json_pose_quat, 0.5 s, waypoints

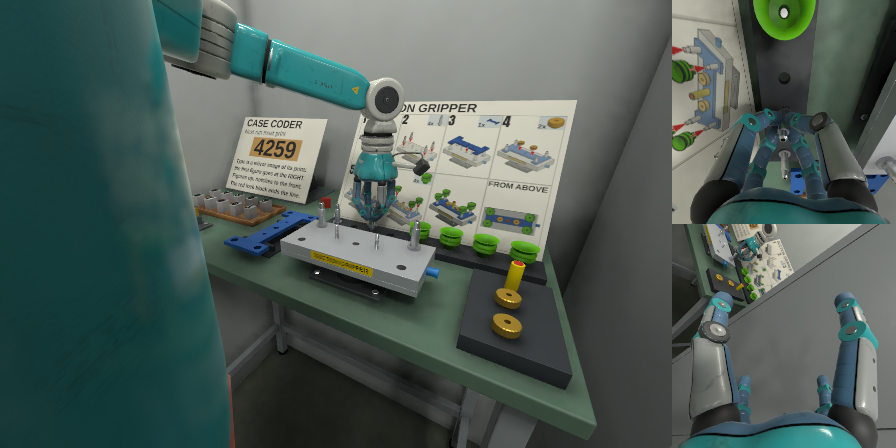R 420 -252 300, 39 91 -17, 91 -36 20, 126, tips 0 -73 123, 72 0 123, 0 72 123, -72 0 123. L 457 486 51, -1 0 -100, -29 -96 0, 8, tips 0 10 123, 11 0 123, 0 -11 123, -11 0 123. Base. Head 59 23. Camera 124 80 254, 47 79 -40, 86 -52 0
{"right": {"position": [0.420, -0.252, 0.300], "rotation": [0.297, -0.591, -0.483, -0.574], "gripper": 0.126, "thumb": [0.000, -0.073, 0.123], "index": [0.072, 0.000, 0.123], "middle": [0.000, 0.072, 0.123], "ring": [-0.072, 0.000, 0.123]}, "left": {"position": [0.457, 0.486, 0.051], "rotation": [0.000, 0.989, -0.146, -0.005], "gripper": 0.008, "thumb": [0.000, 0.010, 0.123], "index": [0.011, 0.000, 0.123], "middle": [0.000, -0.011, 0.123], "ring": [-0.011, 0.000, 0.123]}, "base": [0.000, 0.000, 0.000], "head": [1.029, 0.409]}

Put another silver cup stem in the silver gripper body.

{"left": {"position": [0.422, 0.419, 0.123], "rotation": [0.000, 0.989, -0.146, -0.004], "gripper": 0.000, "thumb": [0.000, -0.002, 0.116], "index": [-0.007, 0.000, 0.113], "middle": [0.000, 0.008, 0.112], "ring": [0.008, 0.000, 0.112]}}
